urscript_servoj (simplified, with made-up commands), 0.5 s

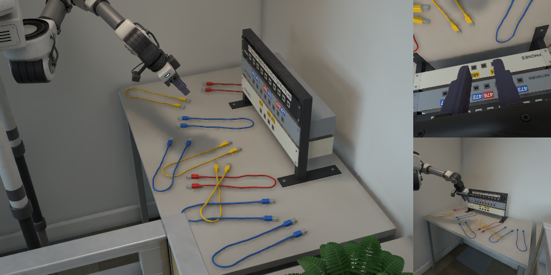R joints -71 105 93 142 119 67 99, 666 1 236, 57 0 -82, 0 100 0, 28. Torso joints 680. Base. Camera 298 -1448 1111, 23 78 -58, 95 -31 -4
servoj([-1.2415, 1.8314, 1.6270, 2.4835, 2.0687, 1.1746, 1.7219])
rq_move(191)
set_torso([0.680])
set_base([0.000, 0.000, 0.0000])

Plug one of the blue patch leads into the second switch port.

servoj([-1.1809, 1.8541, 1.6181, 2.3926, 1.9421, 1.2845, 1.6007])
